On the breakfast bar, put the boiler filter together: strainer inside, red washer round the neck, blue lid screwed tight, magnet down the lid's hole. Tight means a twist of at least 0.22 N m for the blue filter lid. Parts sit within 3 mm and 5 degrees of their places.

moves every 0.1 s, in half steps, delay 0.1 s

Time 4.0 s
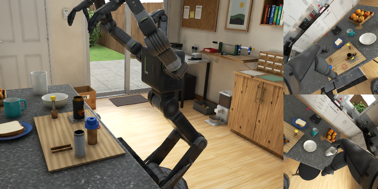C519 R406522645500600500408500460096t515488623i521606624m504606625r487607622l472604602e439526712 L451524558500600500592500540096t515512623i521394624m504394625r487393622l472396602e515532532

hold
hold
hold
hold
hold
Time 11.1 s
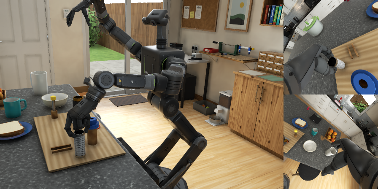C519 R405522645500600500408500460096t515488623i521606624m504606625r487607622l472604602e439526712 L439611468500600500578500563037t515482625i524430626m506430626r490460566l479461560e530572514

Lt500496499i500502499m500501499
Lt501490498i499504498m500503498r500499498l500500498
Lt501483497i499505498m500504498r500500497
Lt501484497i499507498m500506498l501500497
Lr500500497
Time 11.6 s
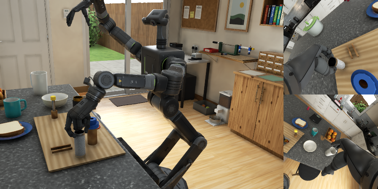C519 R405522645500600500408500460096t515488623i521606624m504606625r487607622l472604602e439526712 L439611468500600500578500563035t515480624i524430625m507430625r490460564l479461558e530572514

Lr500500497l501499497
Lt502486498r500500497
Lr500500497l500500498
Lr500500497l500500498
hold
L501496504r500499497l500499498
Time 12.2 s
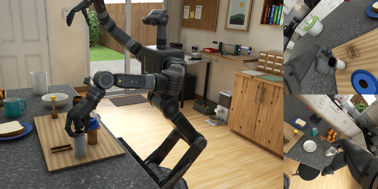C519 R405522645500600500408500460096t515488623i521606624m504606625r487607622l472604602e439526712 L439611468500600500578500563035t515480624i524431625m507430625r490460559l479460554e530572514

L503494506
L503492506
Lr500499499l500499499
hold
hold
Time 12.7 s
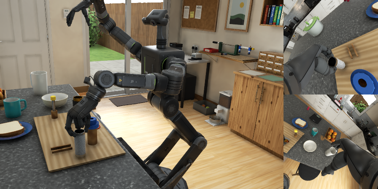C519 R405522645500600500408500460096t515488623i521606624m504606625r487607622l472604602e439526712 L440611468500600500578500563035t515480624i524431625m507430625r490459557l478459552e530572514

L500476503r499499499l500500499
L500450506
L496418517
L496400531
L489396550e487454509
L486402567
